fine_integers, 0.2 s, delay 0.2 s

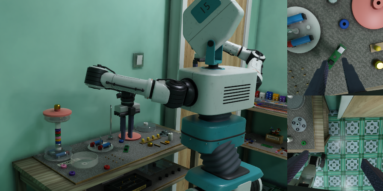R 420 -320 317, 1 0 -100, 0 -100 0, 128. L 410 214 77, 0 0 -100, 10 -99 0, 34. Base. Camera -855 1059 621, 78 -58 -21, -59 -81 3
42012,-32042,31723,-31380,-2,-82,12800,41035,21381,7749,31358,1574,67,3379,0,0,0

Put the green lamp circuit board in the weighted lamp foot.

42019,-32023,31657,-31397,3,-18,12800,42861,19788,7682,29225,11544,57,3378,-16,2,0
